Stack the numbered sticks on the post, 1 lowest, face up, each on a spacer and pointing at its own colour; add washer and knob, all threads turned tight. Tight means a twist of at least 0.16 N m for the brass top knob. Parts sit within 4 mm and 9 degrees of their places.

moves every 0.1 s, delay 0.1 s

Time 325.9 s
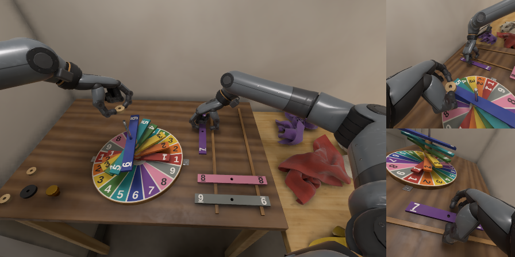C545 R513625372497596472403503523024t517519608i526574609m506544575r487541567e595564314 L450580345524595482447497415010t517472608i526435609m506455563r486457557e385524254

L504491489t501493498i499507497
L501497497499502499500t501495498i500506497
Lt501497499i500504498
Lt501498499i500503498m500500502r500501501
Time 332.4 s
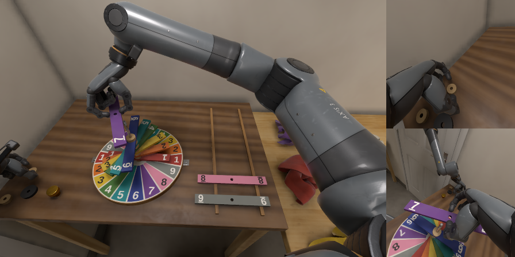C545 R450575337510596474404503473012t518525609i525563609m506545564r486543556e549547327 L368625324518595525587497451023t518481608i526426609m506456574r487460566e378534221

hold
L500499500
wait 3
R505502498499497499500 L497506501501500499500
R509503496498494498500 L495512501
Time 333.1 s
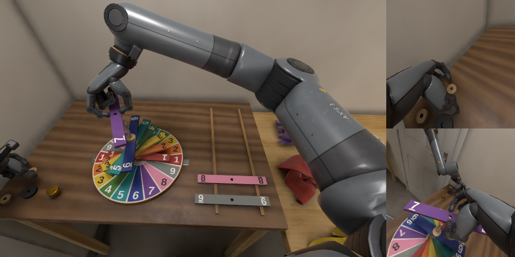C545 R450576337510596474404503472012t518525609i525563609m506545564r486543556e549547327 L368625324518595525587497451023t518481608i526426609m506456574r487460566e378534221

R510504497497493498500 L496515501
R509504497497494498500 L498514500
R506505498 L500508500
R502505498
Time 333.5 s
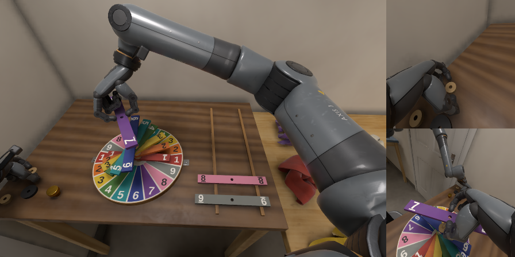C545 R454578335516595472407505464012t518525609i525563609m506545564r486543556e549548327 L366631324518595525587496451023t518481608i526426609m506456574r487460566e378536223

R501505499500499500500
R500504500 L500501500t499500500
hold
R500501500
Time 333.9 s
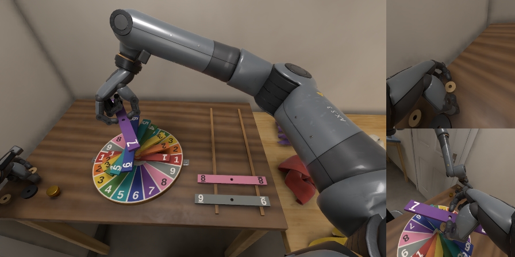C545 R454579335516595472407505463012t518525609i525563609m506545564r486543556e549550327 L366631325518595526587496451023t518481607i526426608m506456574r487460566e378536224

Lt499501500
hold
R499501500t501503498i500494497 Lt500497500i500502500
R500508500 Lt500491501i499508501
R500516500t501502498e503505500 L500501499499500499500t500496500i500501500
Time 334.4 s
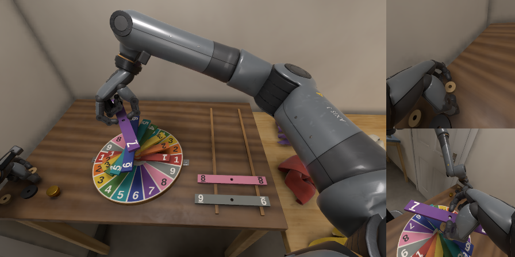C545 R454581335516595472407505463012t518525609i525563609m506545564r486543556e549550327 L366631325518595526587496451020t517479607i526429609m506456574r487460566e378536224

R500526500500501500500i500495497e503508500 Lt500497499i500503499m500500499r500500499e501498502
R500532500 L500501500t501495498i500505497m500500497r500500497
R500529500m500500501r500499501 Lt500494499i499507498
R500521499t500501498 Lt500495499m500500497r500500497
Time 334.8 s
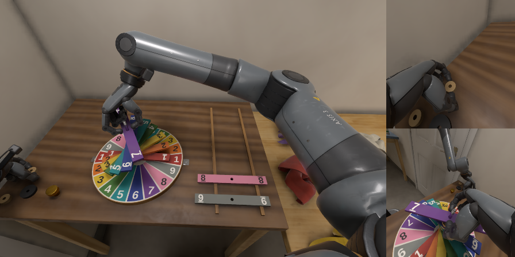C545 R454591335516595472407505464013t518525608i525563609m506545564r486543556e550553327 L366631324519595525587495451013t518474606i526433607m506456573r487459565e378535224

R501510499i500495498 L500498500i500504500m500500497r500500497
R500503500m500500501r500500501 L500496500t500499500i500502500m500500497
Lt501500500i500501500m500500497r500500497
Rt500502499 Lm500500497r500500497
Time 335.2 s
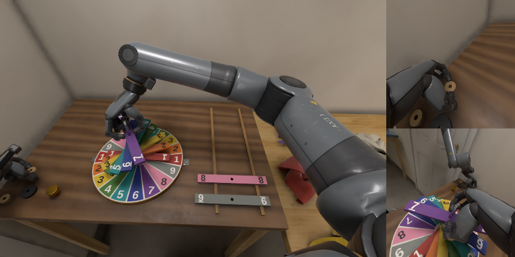C545 R454595335516595472407505464013t518525608i525563609m506545565r487542558e551556327 L366630324519595525587495451012t517474607i526434608m506456569r487459561e378534224

Lt501497500i500503500m500500497r500499498
Lt500497500
Ri500496498 L500498500
Rt500501500i500499500 L500491500
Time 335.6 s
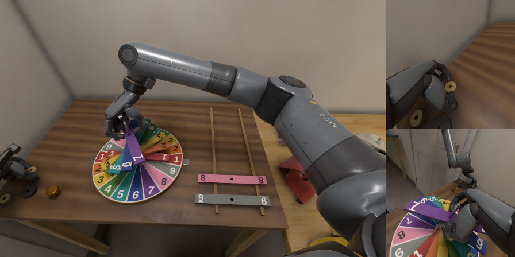C545 R454595335516595472407505464013t518525608i525563609m506545565r487542558e551556327 L366630324519595525587495451012t518474607i526434609m506456566r487459559e378534224

Rt500499500i500501500 L502482501500502500500
Rt500498500 L511475502500505500500
Rt500497500i500502500 L521472504500509500500
Rt500496501i500503500 L529471506500512500500
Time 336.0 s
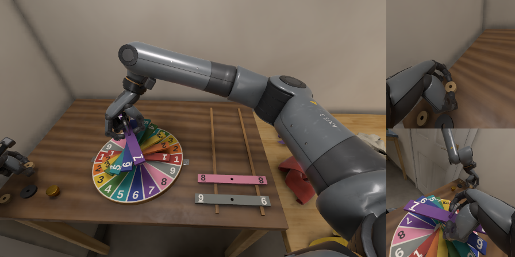C545 R454595335516595472407505464014t518524608i526564609m506545565r487542558e551556327 L370621325520595524584495447012t517474608i526434609m506456566r487459559e379532220

Rt500494500i501508500m500500502r500499501 L535472507500515500500
Ri501509500m500499505r500499504 L540475507500517500500
R500498501t500498499m500499507r500498506 L542477508501518500500
R496492506m500499506r500499506 L543478508501518500500
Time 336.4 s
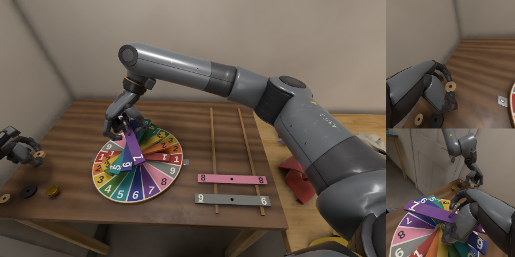C545 R454595336516595472407505464024t518518608i526573609m506544570r487541561e551556327 L388608328525595518567496426012t517474608i526434609m506456566r487459559e380530216

R493485514m500500505r500499505 L544477508500519500500
R496480526500498499500 L543477508500519500500i500504498
R504477535501494500500 L543477508500518500500
R524480529501490500500 L544478508500518499500
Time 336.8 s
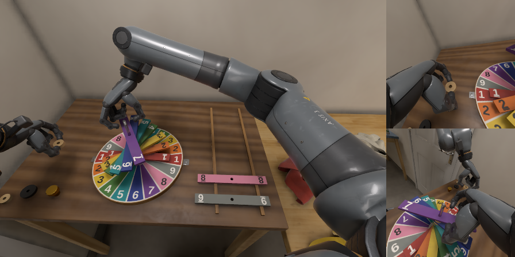C545 R453587346517595473408505460024t518518607i526574609m506544574r487540566e542551326 L407598331529595510544497410012t517474608i526434608m506456566r487459559e380529219

R544485517500486500500e516491503 L545478508500519499500
R556491508500484501500e531496504 L545476508500519500500
R558497500501483501500e537502502 L545476508500518500500e502492523
R556506492501483500500e539507501 L544477508500518500500
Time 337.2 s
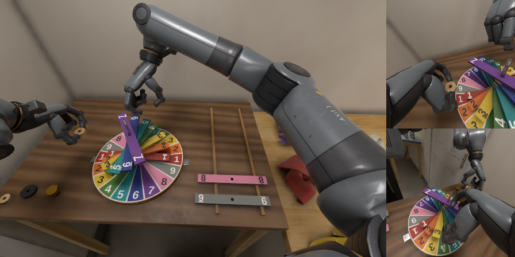C545 R472583351521595477418504443024t518518607i526574609m506544575r487540566e548549327 L424590334531595503520496402012t517474608i526434608m506456566r487459559e380527224

R552512486500483500500e540509498 L541478508500518500500
R550519480499483500500 L539480507500517500500
R548523476500484500500 L536481507501515499500
R545526473500484500500 L529485506501512499500
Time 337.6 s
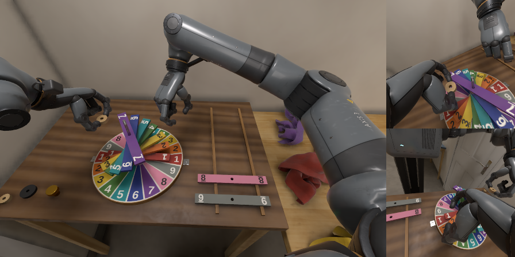C545 R497590344525596485437504422024t518518607i526574609m506544575r487540566e572554325 L444579338530595494491496400012t517474608i526434608m506456566r487459559e382523238

R542527471500485500500 L521489503500508500500
R540529469499486500500 L510494501500504500500
R540530468499486500500e535508483
R540530468499485500500e535504481 L500500500
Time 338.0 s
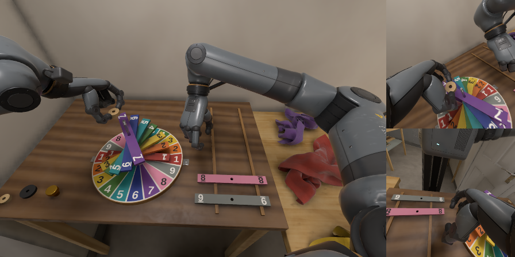C545 R513600334527596490453504412024t518518607i526574609m506544575r487540566e584559321 L450576339530595492483497401012t517474608i526434608m506456566r487459559e382522242

R540530468500485500500
R537532470500487500500
R532532475499489500500
R521528484499493500500
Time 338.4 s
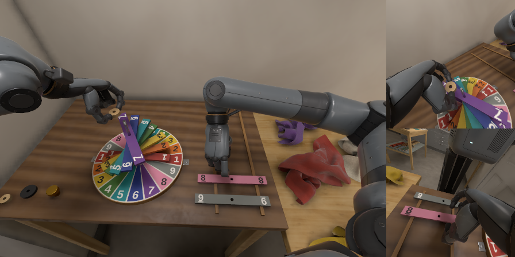C545 R531616321528596497474504404024t518518607i526574609m506544575r487540566e600562310 L450577339530595492483497401012t517474608i526434608m506456566r487459559e382522242

R509523492500496500500
R502513497
R500504499
hold
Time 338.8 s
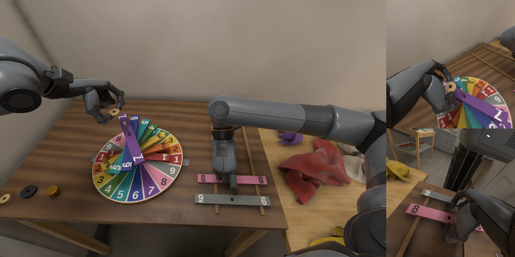C545 R534622319528596498477504403024t518518607i526574609m506544575r487540566e602564308 L450577339530595492483497401012t517474608i526434608m506456566r487459559e383522242

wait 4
L500501500
hold
Lt502496498i500503499
hold
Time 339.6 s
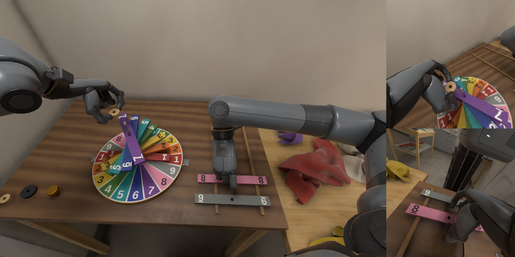C545 R534622319528596498477504403024t518518607i526574609m506544575r487540566e602564309 L450577339530595492483497401012t517474608i526434608m506456566r487459559e382522242

hold
R499506499 L505501497499500501500
R498511497499501500500 L511502495497500501500
R498513497 L513503494497500501500t500497500
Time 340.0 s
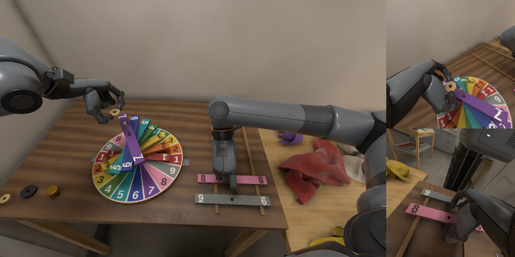C545 R534623319528596498477504403024t518518607i526574609m506544575r487540566e602564309 L451577338529595491483496401012t518473607i526434608m506456566r487459559e383522242

R500513499 L512503495498500501500
R500508500 L507504497
L502506499
L500506499
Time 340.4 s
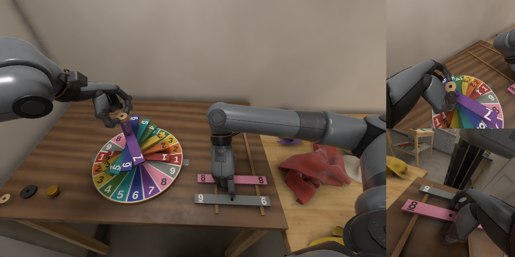C545 R533628318528596496476503403024t518518607i526574609m506544575r487540566e601567308 L455579336528595488483493402012t518474608i526434608m506456566r487459559e383522245

L500505500
hold
hold
hold
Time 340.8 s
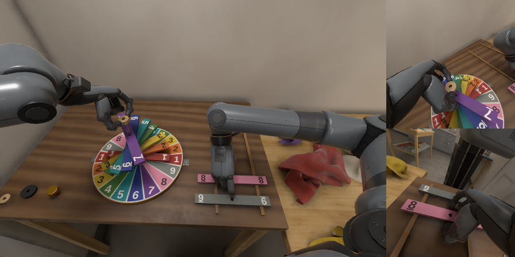C545 R533628318528596497476503403024t518518607i526574609m506544575r487540566e601567308 L456581336528595488483493402012t518474608i526434608m506456566r487459559e383522245

R500500499500499500500t500503500i500497500 L499506499t501495499i500505499
Rt499508500i499492500 L500514499t501495498i500505498m500499499r500499499
Rt500512500i499488500 L500523500r500499498e501502505
Ri499493500 L500528500t501495498m500499498e500504506
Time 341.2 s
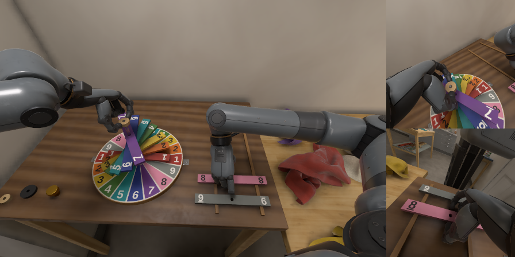C545 R533628318528596497477503403020t518521607i526571609m506544575r487540566e601567309 L455584336528595488483493402012t518473608i526434609m506456566r487458559e383523246

Rt500505501 L500524500
Rt501498499i500496497m500500499 L500518499
Rt501502497i500491495m500500497r500500497 L500509499
R500500500t501506496i499488494
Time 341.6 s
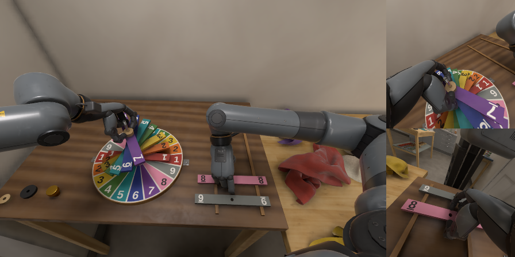C545 R533628318528596497477503403013t517525608i526566609m506544574r487540566e601567309 L455595336528595488483493402012t518473607i526434608m506455564r486458557e383526248

Rt501509497i499491496m500500497r500500497
Rt501511496i499487495m500500497r500500497
R500499500m500500497r500500497 Lt501496499i500504499
R500494500m500500497r500500497 Lt500499500i500501500
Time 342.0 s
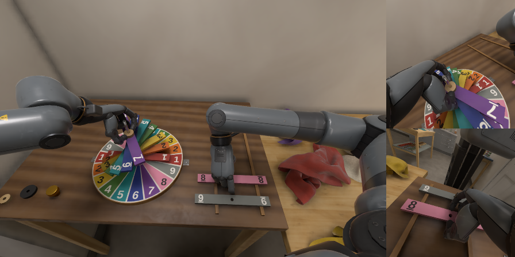C545 R533628318528596497477503403012t517526607i526565609m506544571r487540563e601567308 L455595336528595488484493402012t518473607i526434608m506455564r486458557e383526248

R499487500m500500497r500500497 Lt500501500i500499500
R495476501500501500500 Lt500502500i500499500
R490465502500503500500m500500497r500501498 Lt500502500i500498499
R478457505500507500500e489485512 Lt500503501i500498500
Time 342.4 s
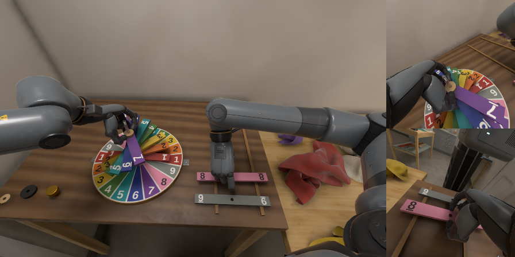C545 R532620318528596497476503403012t517526608i526565610m506544567r487540559e600563310 L455595336528595488484493402014t517475607i526432609m506455564r486458557e382526248

R466454508500510500500e479486518 Lt500506500i500494500m500500502r500501501
R459454510499511500500m500501498r500501499e474487520 Lm500501505r500501505
R457455511499511500500 L498499501m500502507r500502506
R458455510500512500500 L491493504t500502500m500501508r500502506
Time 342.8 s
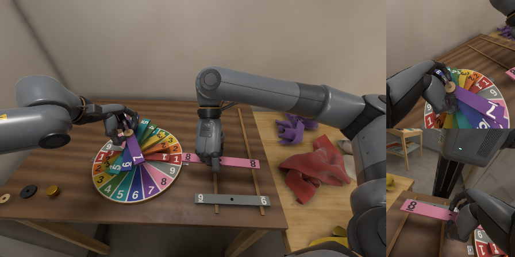C545 R517600321527596492463503407012t517526608i526565610m506545564r487542558e590557318 L455594336528595488483493402022t517480607i526427609m506456567r487459560e383526248

R458456510500512500500r500501499 L481484506500499501500r500501505
R456458510500512501500 L465479506500496501500m500500504
R453461511501512501500 L451478503500491501500m500500502
R449467512501513500500e460483512 L443481493499484501500r500500501
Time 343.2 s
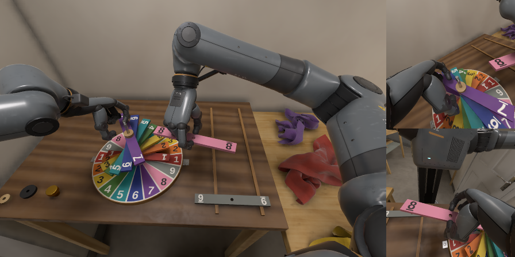C545 R500583325525596488448503414012t517526608i526565610m506545563r486543557e579553323 L447589338528595489486493401024t517481607i526426609m506456574r487460565e382524243

R446474512500514500500e459482509 L442486484499479502500
R443483512500513500500 L443493479499476502500
R442491514501513501500 L443500478500475502500
R442501514501513501500 L445513478500475502500
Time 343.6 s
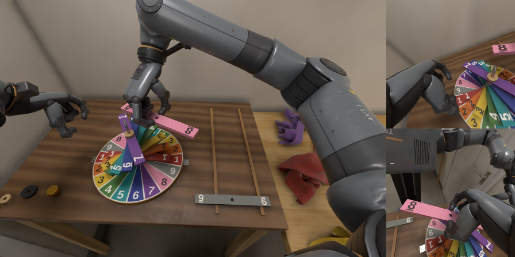C545 R477572329523596483433503426012t517526608i526565610m506545563r486543557e560546327 L422583333528596497516492402024t517482607i526426609m506457575r487460566e380525225

R445508514501512501500 L448523479501475503500
R457511511501509501500 L454532479502477503500
R471510508501507501500 L458538478502479502500e505507478
R487506504e489497498 L460538477502480501500e505506483
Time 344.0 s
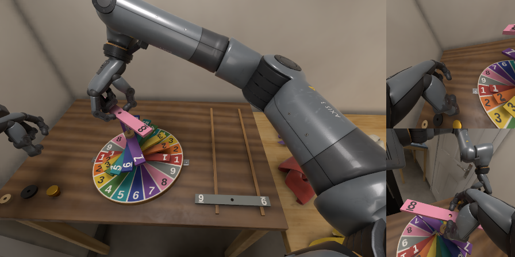C545 R452574334519596479420503440012t517526608i526565610m506545563r486543557e539545325 L397594322524597510554495416024t517482607i526426609m506457575r487460566e383529207

L459536475502481501500e505504483
R501500501 L457533471501481500500
R501501500501500500500 L457531469502482498500
L458531469502483498500
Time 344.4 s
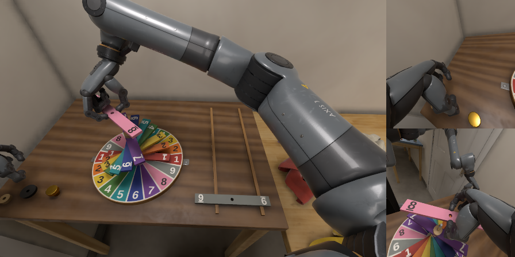C545 R449574335518596479419503441012t517526608i526565610m506545563r486543557e537544325 L380607313520596517574497433024t517482607i526426609m506457575r487460566e385529202

R500500500 L463531472502486498500
L474529481501490499500
L488524491500495499500
L497514497
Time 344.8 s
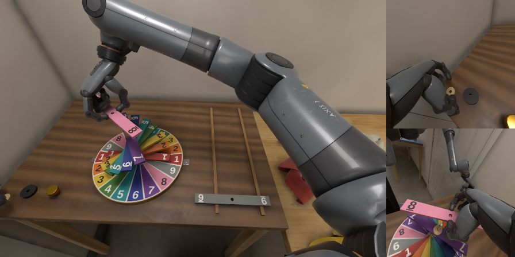C545 R450574335519596480419503441012t517526608i526565610m506545563r486543557e538544325 L364622301518595524587496451024t517482607i526426609m506457575r487460566e385529200

L500505499
hold
hold
hold
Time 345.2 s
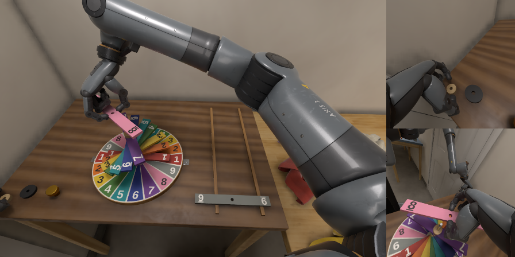C545 R450574335518596480419503441012t517526608i526565610m506545563r486543557e538544325 L363625301518595524587496451024t517482607i526426609m506457575r487460566e385529201

hold
R505503501 L497505501
R510507501 L495511501
R512508501 L496513501501500500500
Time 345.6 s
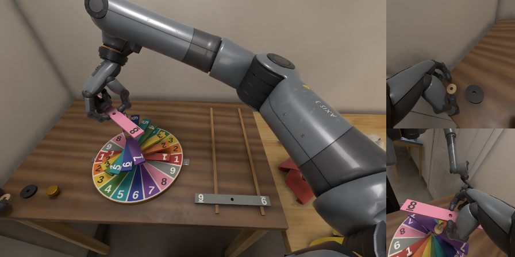C545 R451575335518596480419503441012t517526608i526565610m506545563r486543557e539544325 L362626301518595524587496451024t517482607i526426609m506457575r487460566e385530202

R511508501 L498512501
R506507500 L500508500
R502506500
R500506500
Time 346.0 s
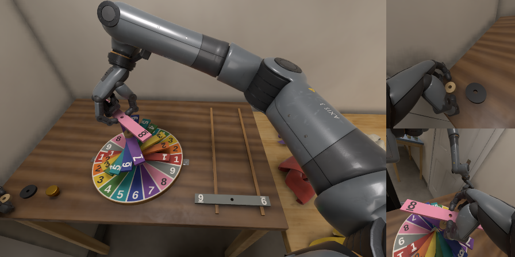C545 R454579335518596480419503441012t517526608i526565610m506545563r486543557e543547326 L361630301518595525587496451024t517482607i526426609m506457575r487460566e383531205

R500505500
hold
R500500500501500500500 Li500499501
hold
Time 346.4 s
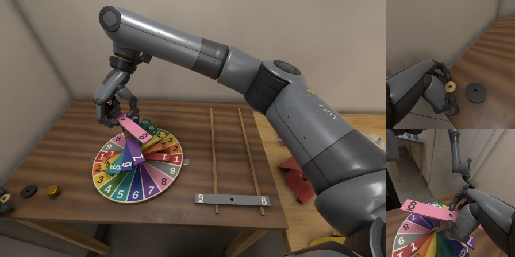C545 R454580336518596480419503441012t517526608i526565610m506545563r486543557e543548326 L361630301518595525587496451024t517482607i526426609m506457575r487460566e383531205

hold
R500505500t502509497 Lt500495500i499505500
R500512500t502508497i499488494 L500501499t500490500i499510500
R500519500t502507497i499489495 Lt500497499i500503499
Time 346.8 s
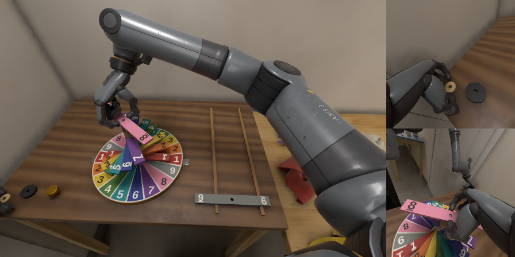C545 R454582336518596481419504441012t517526608i526564610m506545563r486543557e544548326 L361630301518595525587496451021t517480607i526428609m506457575r487460566e383531205

R500523500 Lt501495499i500504498m500500497r500500498
R500520500i499490495 L500500500500500501500t501494498i500505497r500500497
R500514500t501506497 Lt500494499m500500497
R500507499 L500498500t500495499m500500497r500500497
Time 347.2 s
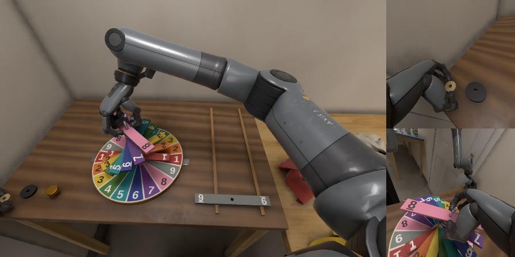C545 R454591336518596481419504441012t517526608i526565610m506545563r486543557e544553326 L362631301518595525587497451010t518473606i526435607m506456572r487460564e383530205

L500496500t500497500i500503500m500500497r500500497
Lt500499500i500501501m500500497
R500500500t501506498 Lm500500497r500500497
Lt501498500i500503500m500500497r500499498
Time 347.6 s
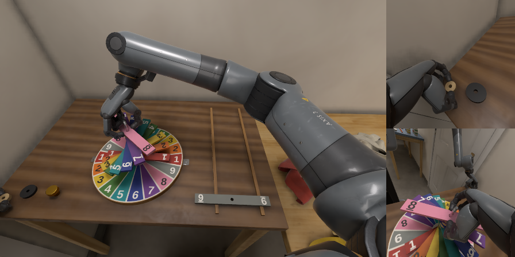C545 R454592336518596481419504441012t517526608i526565609m506545563r486543557e544553326 L361630301517595525587497451011t517473607i526434608m506456569r487460561e383530204

hold
Rt501504499i499493497 L500498500i500504499m500499499r500499499e500496502
Rt501502499i500497499 L501489501t501497499r500499499e503494496
Rt500499500i500501500 L504479502500502500500
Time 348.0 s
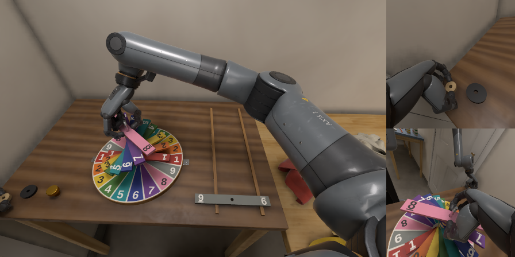C545 R454592336518596481419504441013t517526608i526564609m506545563r486543557e544554326 L361629301518595525587497451011t518473607i526435609m506456566r487459559e383530204

L514469507500506500500
Rt500497500i500502500 L527465512500511500500
Rt500497501i500502500 L540468517500516500500
Rt500494500i501507500m500500502r500499502 L547473520500519500500
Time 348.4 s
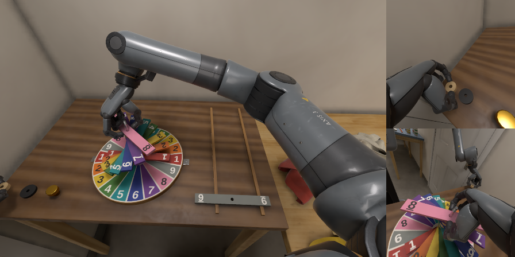C545 R454591336518596481419504441016t517524608i526567610m506545563r486543557e544553326 L370615305520595523581497441011t518473607i526435609m506455566r487458558e386527200

Rt500493499i501508499m500499505r500499505 L549475522500520500500
R499499501t500496499m500498507r500499505 L549476522500520499500
R494492506i500502500m500499508r500499505e491491499 L550476522500520499500
R490484511t500501500m500500506r500499505 L549476522500520500500
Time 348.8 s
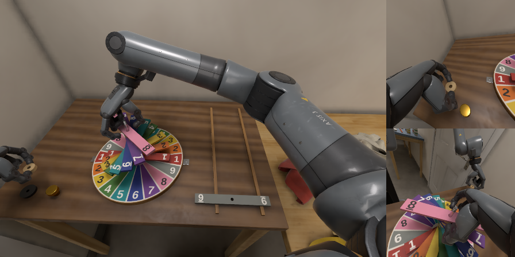C545 R454591336518596481419504441025t517518607i526574609m506543569r487541561e544553326 L392605314527595516559496420011t518473607i526435609m506455566r487458558e386526201

R492474513500497500500r500499505 L549476522500520500500
R500467510500494499500m500500502 L549476522500520499500t501496499
R520468497500492500500 L550476522500520499500
R539473483500490500500m500500501 L550475522500520500500
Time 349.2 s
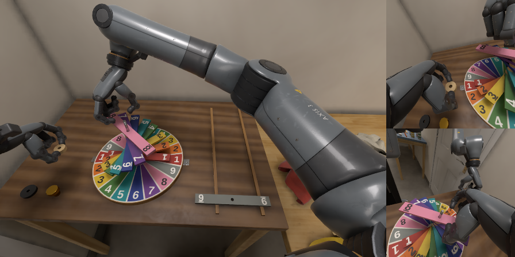C545 R453579340520596482423504436024t517518607i526574609m506544574r487540566e536547325 L414594323531595506532496405011t518473607i526435609m506455566r487458558e383527210

R552484476500489500500e550498506 L552475522500519500500
R554494473499488500500 L551475522501519500500e497497540
R553507472499487499500 L549476521501519499500
R551516473499487499500 L545478520500518499500
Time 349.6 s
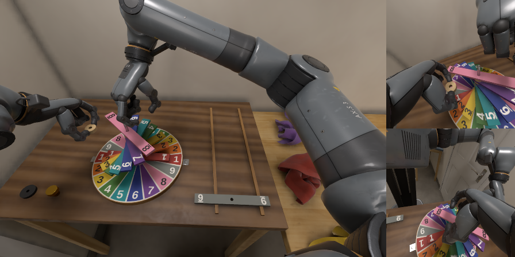C545 R477575329523597487437504423024t517519607i526574609m506544575r487540567e560547327 L438582334531595496499497400011t518473607i526435609m506455566r487458558e380526231

R548525474498488499500 L535484516500514500500
R547531475498489499500 L525487511500510500500
R545534476499489499500 L513493505500505500500
R544536476500489499500
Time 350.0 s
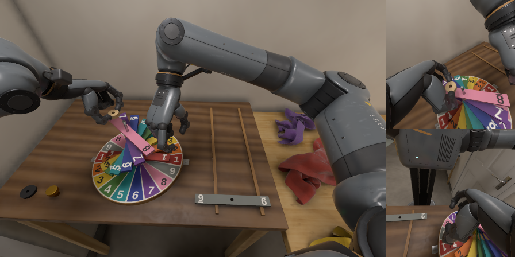C545 R495585320525596490449504414024t517519607i526574609m506544575r487540567e574553324 L450577338530595491483496402011t518473607i526435609m506455566r487458558e381526241

R543537476499490499500e538510483
R542537477499490499500
R542537478499490500500
R542537478499490500500
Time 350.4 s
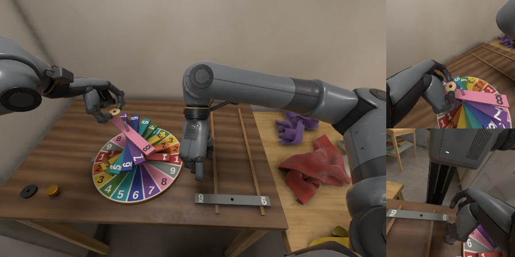C545 R514601311527596494463504407024t517519607i526574609m506544575r487540567e591558318 L450577339530595491483496402011t518473607i526435609m506455566r487458558e381525243

R539537479500490499500
R534537482500492499500
R522532488500495500500
R510524494500497500500
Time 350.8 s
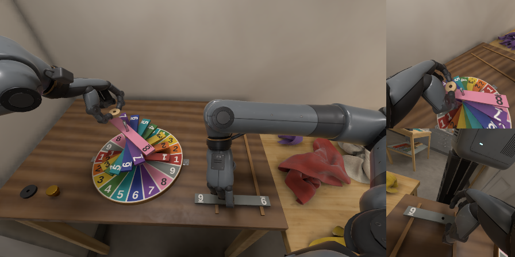C545 R530618304528596497475504403024t517519607i526574609m506544575r487540567e603561308 L450577339530595491483496402011t518473607i526435609m506455566r487458558e381525243

R503513498
R500504500
hold
hold
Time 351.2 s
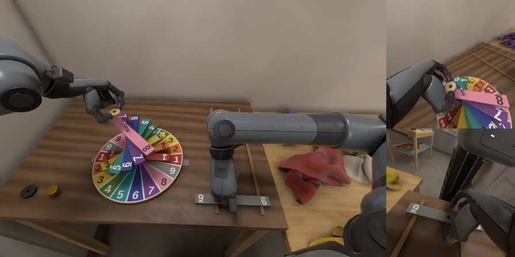C545 R531623303528596498477504403024t517519607i526574609m506544575r487540567e605563306 L450577339530595491483496402011t518473607i526435609m506455566r487458558e381525242

R499506498 L506501497
R499511496499500500500 L511503495
R499513496 L512504494
R499512498 L511504495
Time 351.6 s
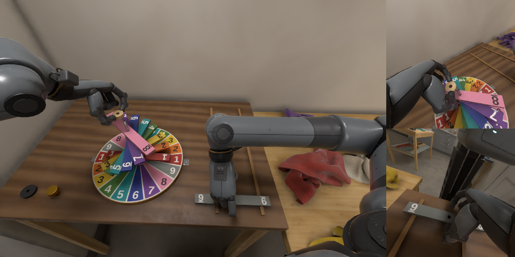C545 R531626302528596497477503403024t517519607i526574609m506544575r487540567e604565306 L453578337530595491483496402011t518473607i526435609m506455566r487458558e381526243

R500507499 L507505496499500499500
R500502500 L502506499
L500505500
L500504500
